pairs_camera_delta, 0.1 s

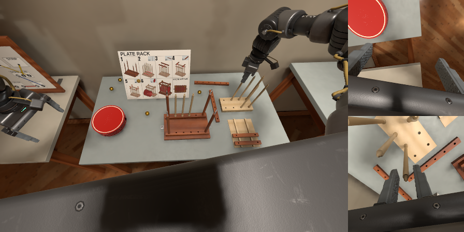R 380 -204 758, 0 48 87, -46 78 -43, 26. L -439 26 485, 0 48 88, -33 83 -45, 110. Base. Head -11 61. Camera 1570, 0 -48 -88

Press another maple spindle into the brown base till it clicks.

R: position x=+0 y=+4 z=+6 rotation rx=+0.1 ry=+0.0 rz=+0.0 grip=-24 | L: position x=+0 y=+0 z=+0 | base forward=+0 left=+0 turn_left=+0.0
